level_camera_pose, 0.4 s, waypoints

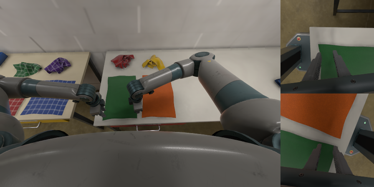R -20 655 224, 0 100 -3, 18 -3 -98, 36. L -252 664 199, -1 100 -7, -20 7 98, 36. Base. Head 0 62. Camera 1547, 0 88 47, 100 0 0
R495664306500600497518497402036 L437666300499600493480507598036 B500500500 E500500

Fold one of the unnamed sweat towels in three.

R489673298500600500505500400036 L436673294500600500495500600036
